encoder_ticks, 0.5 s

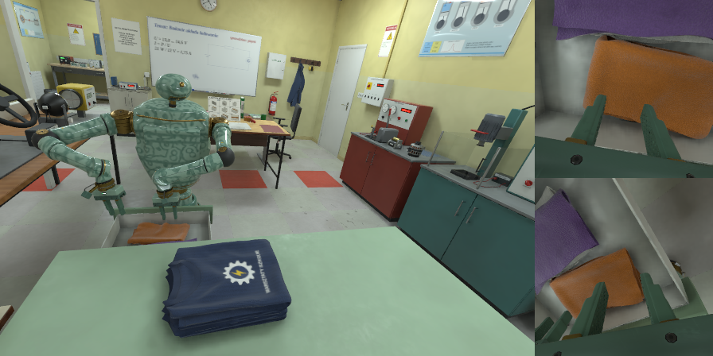R joints 85 57 -91 117 -125 81 57, 454 -210 812, 6 21 -98, -34 -92 -22, 40. L joints 92 6 -109 94 -129 92 56, 425 -1 759, 0 11 -99, -13 -99 -11, 42. Torso joints 246. Base. Camera 1453 128 1459, -87 28 -41, 25 96 13
3015,2698,1016,3378,624,2973,2698,40,3100,2120,811,3117,584,3100,2686,42,246,0,0,2048

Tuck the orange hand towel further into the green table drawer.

3014,2700,1016,3379,624,2972,2697,40,3100,2119,811,3117,583,3100,2688,42,246,-5,-34,2048
